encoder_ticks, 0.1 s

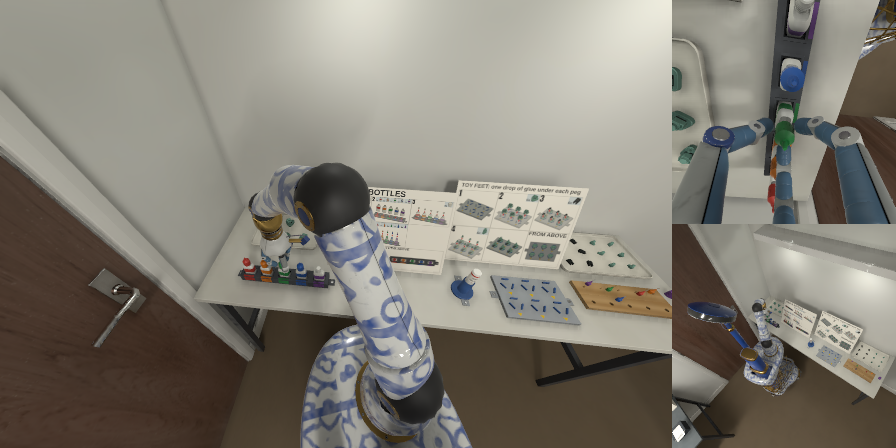R joints -28 30 1 102 0 49 -110, 461 229 877, -2 0 -100, -76 65 1, 28, tips 0 -22 147, 19 11 147, -19 11 147. Torso joints 483. Base. Camera 18 135 1508, 67 -14 -73, -20 -98 0
1727,2387,2064,3209,2047,2603,796,28,0,-22,147,19,11,147,-19,11,147,483,0,0,2048

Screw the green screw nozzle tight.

1789,2389,2144,3210,1995,2605,532,28,0,-22,147,19,11,147,-19,11,147,483,0,0,2048
